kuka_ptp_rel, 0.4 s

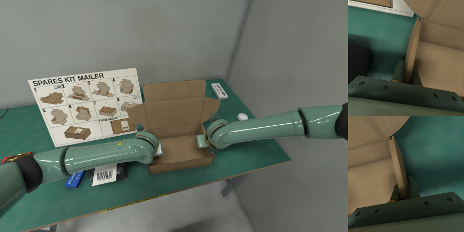R joints 86 32 -118 103 63 -65 102, 490 -137 821, 39 6 -92, 15 -99 0, 15. L joints 54 28 -81 109 61 -108 121, 446 106 824, 41 7 -91, 15 -99 -1, 15. Torso joints 345. Base. Head 0 47. Camera 140 2 1381, 68 0 -73, 0 -100 0

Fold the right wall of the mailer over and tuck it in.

R: PTP_REL {A1 1.71, A2 -0.25, A3 0.71, A4 2.37, A5 2.18, A6 -3.04, A7 1.76}
R: GRIP(44.2)
L: PTP_REL {A1 0.64, A2 0.19, A3 0.66, A4 0.33, A5 1.23, A6 -0.67, A7 -0.07}
L: GRIP(44.1)
